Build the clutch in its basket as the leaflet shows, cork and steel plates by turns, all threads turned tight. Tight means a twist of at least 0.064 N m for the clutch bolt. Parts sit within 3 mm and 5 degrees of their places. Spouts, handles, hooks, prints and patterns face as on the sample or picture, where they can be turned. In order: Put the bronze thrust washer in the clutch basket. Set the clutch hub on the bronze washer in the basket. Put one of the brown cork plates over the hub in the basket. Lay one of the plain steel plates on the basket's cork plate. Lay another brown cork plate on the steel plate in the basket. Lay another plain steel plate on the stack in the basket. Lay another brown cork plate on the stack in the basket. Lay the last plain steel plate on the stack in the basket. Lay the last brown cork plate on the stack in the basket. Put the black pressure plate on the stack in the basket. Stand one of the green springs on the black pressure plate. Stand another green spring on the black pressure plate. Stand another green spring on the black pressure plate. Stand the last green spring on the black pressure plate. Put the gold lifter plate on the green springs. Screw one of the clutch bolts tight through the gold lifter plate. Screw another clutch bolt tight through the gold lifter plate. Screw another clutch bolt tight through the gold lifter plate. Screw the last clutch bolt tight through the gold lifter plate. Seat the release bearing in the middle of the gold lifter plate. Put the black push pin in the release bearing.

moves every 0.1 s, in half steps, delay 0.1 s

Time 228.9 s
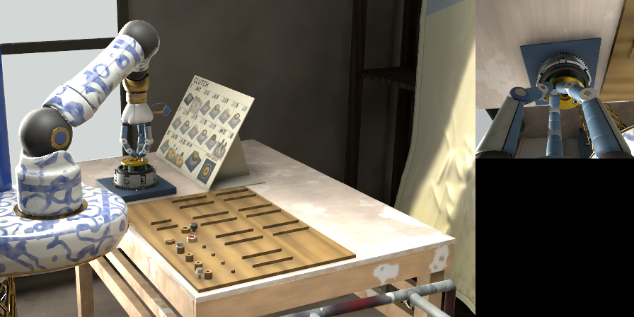C517 R430654766501600498481498402007t500489646i509506647m489506646e442562692

R499500498500608500500
R499500498500606500500
R499500498500606500500
R500500500500608500500
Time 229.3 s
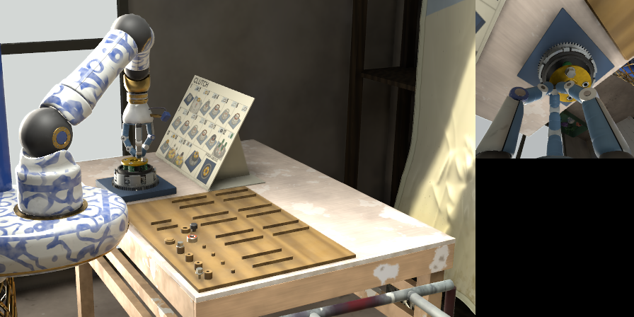C517 R430654765499600498417498445007t500489647i509505647m489506646e437558692

R500500500499608498500
R500500500499608498500
R498500499502608499500
R498500499502608499500
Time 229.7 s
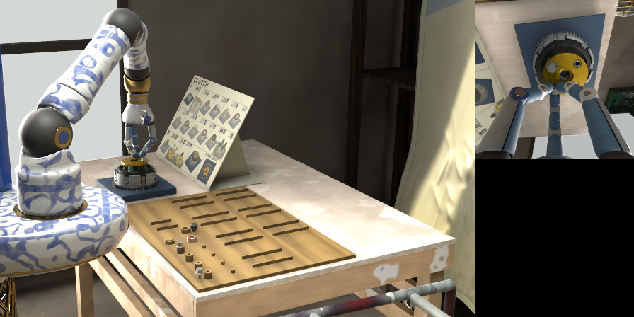C517 R430654765499600499402499521007t500489647i509505647m489506646e432555693

R498500501500608500500
R500500500500606500500
R500500500500606500500
R498500501500608500500
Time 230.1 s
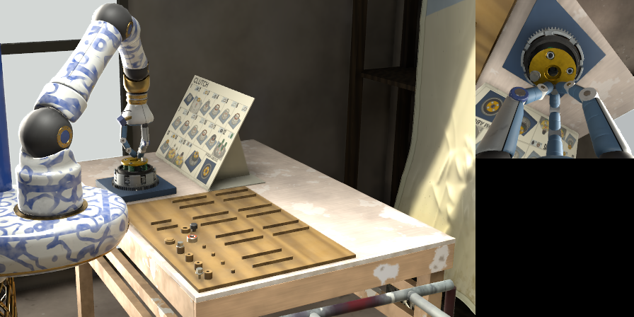C517 R430654765499600501446499584007t500489647i509505647m489506646e426552693

R500500500500608500500
R500500500500608500500
R500500500500608500500
R500500500500606500500
